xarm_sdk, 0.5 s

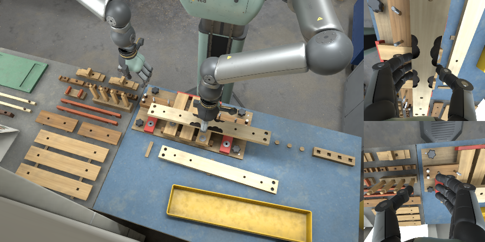R 359 -246 184, -1 1 -100, 0 100 1, 47, tips 0 -33 144, 23 32 147, 0 32 146, -23 32 147. L 438 56 123, 0 0 -100, 100 -1 0, 46, tips 0 32 144, 23 -32 146, 0 -32 146, -23 -32 146. Base. Camera 898 125 1064, -42 -15 -90, -29 96 -3
right.set_servo_cartesian([358.9, -245.9, 184.0, 179.6, -0.6, 179.8])
right.set_gripper_position(316)
right.move_thumb(0.0, -33.1, 144.4)
right.move_index(23.0, 31.9, 146.8)
right.move_middle(0.0, 31.5, 146.5)
right.move_ring(-23.0, 31.7, 146.9)
left.set_servo_cartesian([437.7, 56.4, 122.6, 179.8, -0.1, 89.4])
left.set_gripper_position(310)
left.move_thumb(0.0, 31.8, 144.2)
left.move_index(23.0, -32.0, 146.1)
left.move_middle(0.0, -31.9, 146.3)
left.move_ring(-23.0, -31.7, 146.2)
base.move(0.0, 0.0, 0.0)

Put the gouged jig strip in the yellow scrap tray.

right.set_servo_cartesian([358.5, -246.5, 183.7, 179.6, -0.6, 179.8])
right.set_gripper_position(319)
right.move_thumb(0.0, -33.0, 144.5)
right.move_index(23.0, 32.2, 146.8)
right.move_middle(0.0, 31.3, 146.4)
right.move_ring(-23.0, 31.8, 146.8)
left.set_servo_cartesian([514.0, 138.9, 118.5, 179.8, -0.3, 91.2])
left.set_gripper_position(210)
left.move_thumb(0.0, 6.6, 136.2)
left.move_index(23.0, -16.9, 142.7)
left.move_middle(0.0, -15.7, 142.5)
left.move_ring(-23.0, -15.7, 142.6)
base.move(0.1, 0.0, 0.0)
